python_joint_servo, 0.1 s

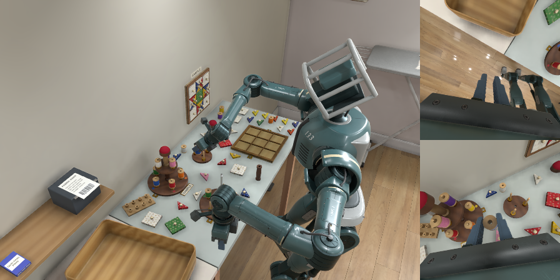R joints 94 23 -107 94 -127 88 111, 572 -143 164, 54 -38 -75, -57 -82 0, 28. L joints 116 81 -106 106 -84 98 19, 390 429 247, 0 0 -100, -9 -100 0, 15. Torso joints 409. Base. Camera 315 1167 1241, 12 -78 -61, -99 -14 -1
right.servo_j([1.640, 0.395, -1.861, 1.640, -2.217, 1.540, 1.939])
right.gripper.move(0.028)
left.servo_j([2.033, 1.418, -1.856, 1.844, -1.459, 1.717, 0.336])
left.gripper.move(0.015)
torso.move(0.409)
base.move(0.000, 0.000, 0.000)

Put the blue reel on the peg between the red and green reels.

right.servo_j([1.641, 0.262, -1.842, 1.592, -2.193, 1.576, 1.973])
right.gripper.move(0.001)
left.servo_j([2.032, 1.418, -1.857, 1.845, -1.460, 1.715, 0.336])
